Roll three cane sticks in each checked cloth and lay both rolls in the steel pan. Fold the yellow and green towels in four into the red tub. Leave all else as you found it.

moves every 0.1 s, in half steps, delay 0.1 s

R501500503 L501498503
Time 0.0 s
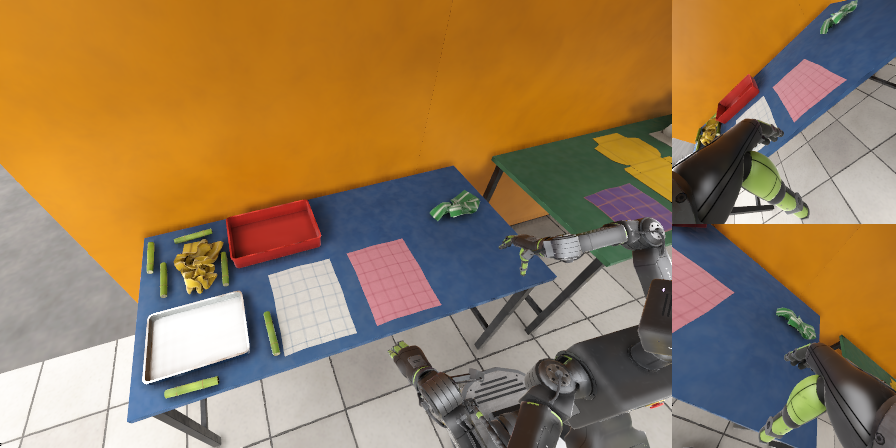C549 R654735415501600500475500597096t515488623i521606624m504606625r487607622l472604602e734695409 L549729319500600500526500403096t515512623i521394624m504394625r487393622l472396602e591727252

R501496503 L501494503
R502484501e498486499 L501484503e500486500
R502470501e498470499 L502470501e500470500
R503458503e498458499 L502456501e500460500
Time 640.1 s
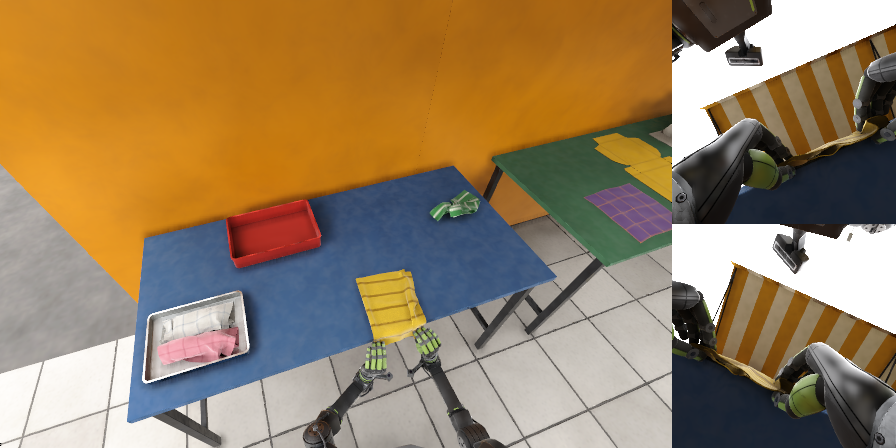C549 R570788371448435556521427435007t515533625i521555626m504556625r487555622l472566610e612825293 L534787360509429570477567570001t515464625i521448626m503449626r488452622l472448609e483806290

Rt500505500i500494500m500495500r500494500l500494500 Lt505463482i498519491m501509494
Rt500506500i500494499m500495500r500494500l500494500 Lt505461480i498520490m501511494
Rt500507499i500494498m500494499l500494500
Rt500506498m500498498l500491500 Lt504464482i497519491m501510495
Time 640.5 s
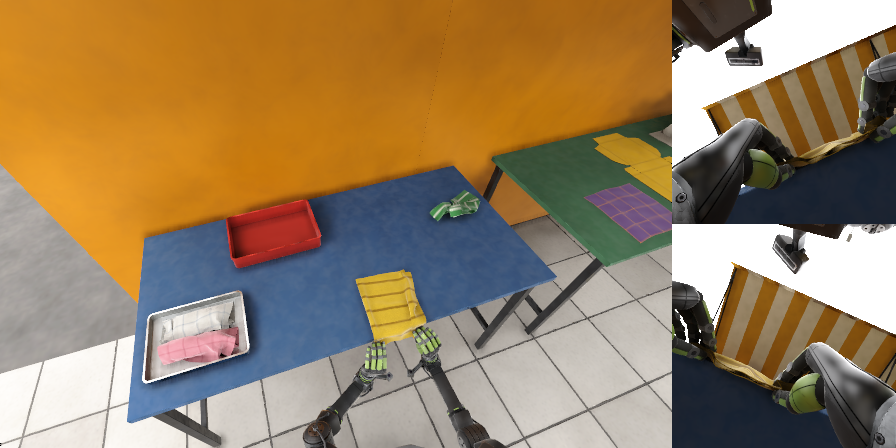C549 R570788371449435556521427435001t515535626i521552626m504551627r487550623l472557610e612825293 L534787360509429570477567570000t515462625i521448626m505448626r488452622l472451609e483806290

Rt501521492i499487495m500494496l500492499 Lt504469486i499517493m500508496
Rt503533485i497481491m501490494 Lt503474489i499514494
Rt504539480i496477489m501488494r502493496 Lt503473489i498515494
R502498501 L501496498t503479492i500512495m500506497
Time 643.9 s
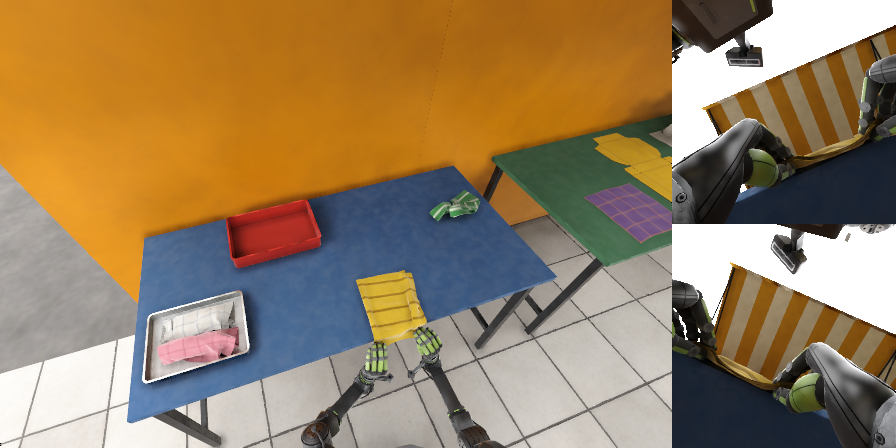C549 R571787370449435556522427435000t516538625i522551626m507550626r488544620l472549609e612826290 L535786359509430571477567570000t516462625i523448626m504448626r488453622l472451609e481805289

R506488485487500495500 L505490483487500495500
R509486482483500493500 L507488483481500493500
R509484482481500495500 L507486483481500495500
R507482483483500495500e521516457 L505484483481500495500
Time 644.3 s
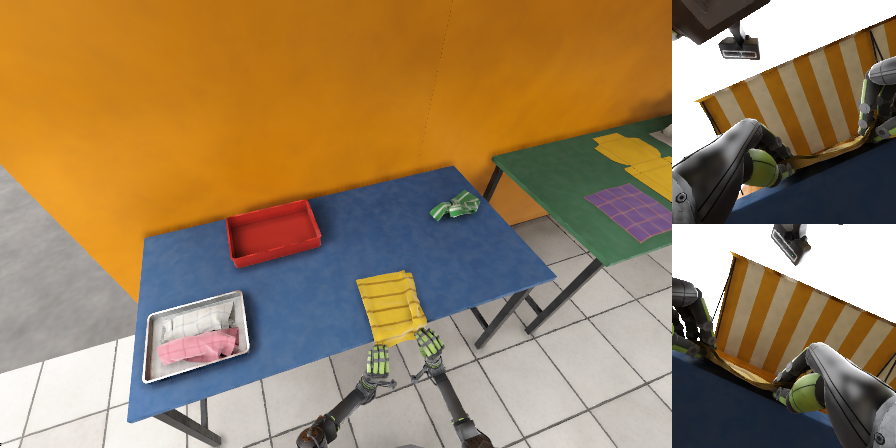C549 R571786367447442562519420443000t516538625i522551626m507550626r488543620l472549609e615830284 L536785356507437577479575563000t516462625i523448626m504448626r488453622l472451609e477806286

R506482485483500493500e523514462 L504484484481500495500
R507482488481500495500e521512463 L505482487481500495500
R506482490481500495500e516510465 L505482487481500493500
R504482491483500495500e506506468 L502482488481500493500
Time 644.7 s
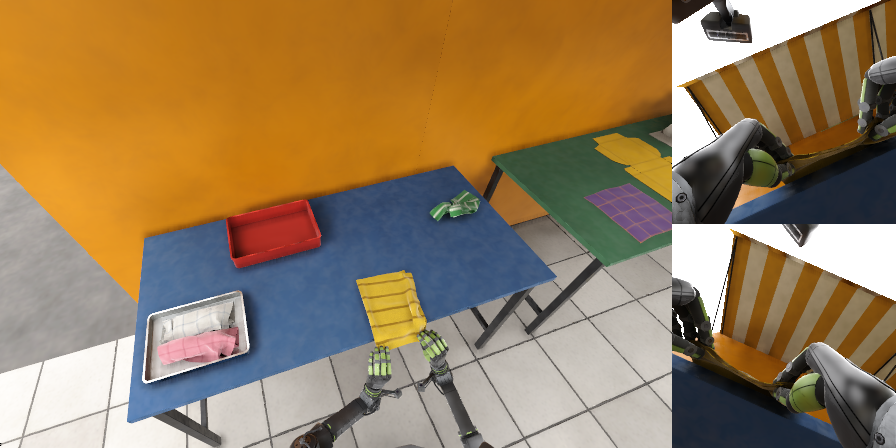C549 R572782364444456570515411456000t516538625i522551626m507550626r488543620l472549609e621833273 L537781353504450587483585550000t516462625i523448626m504448626r488453622l472451609e472806280

R505482493483502493500e505506472 L501480492481500495500
R502480494483500493500e504504474 L503478493481500495500
R502478494481500495500e501504477 L503478493481500493500
R504478495481500495500e500504478 L502478494481500493500
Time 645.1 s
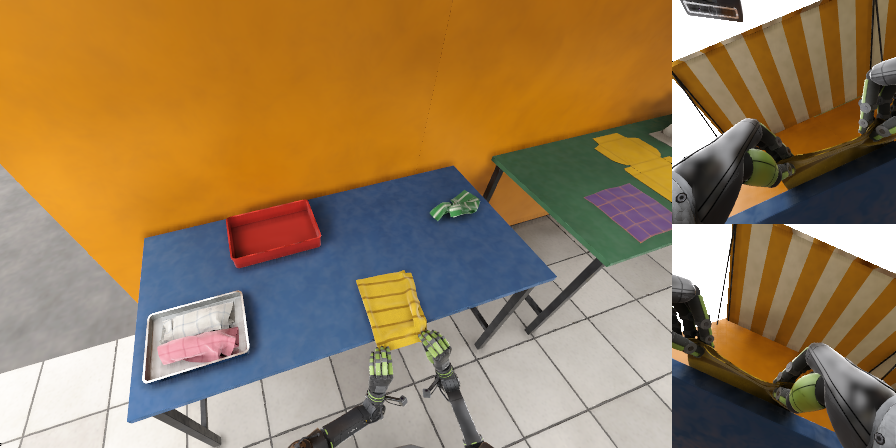C549 R573779363443467575511406467000t516538625i522551626m507550626r488543620l472549609e621834269 L537778352502462592487592538000t516462625i523448626m504448626r488453622l472451609e469806278

R504478495481500495500e504502484 L502476494481500495500
R503478497483500495500 L502476494481500495500
R503480499483500493500 L501476496481500493500
R500480500481500493500 L500476500481500493500
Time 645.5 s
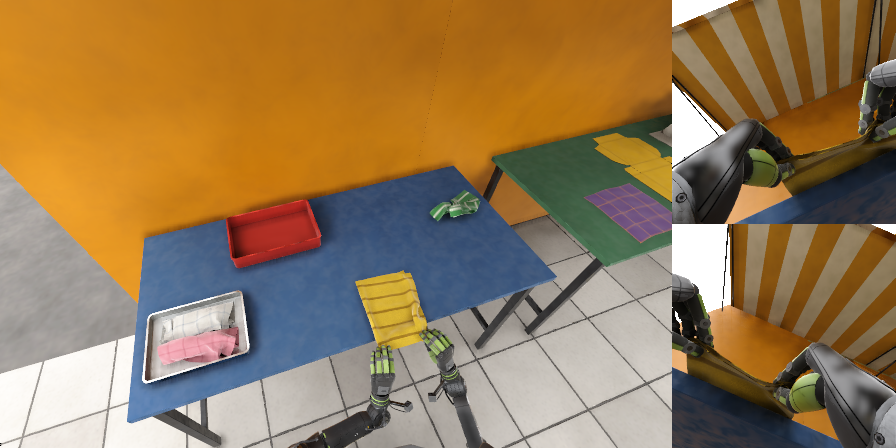C549 R573774362441482579506402483000t516539625i522551626m507550626r488543620l472549609e625835266 L537774351500478598492597522000t516462625i523448626m504448626r488453622l472451609e467805275

R501478503481500495500 L499478502481500495500
R500478504483500495500 L499478504481500495500
R499482504485500494500 L499480504483500493500
R499484504487500495500 L499482504487500495500
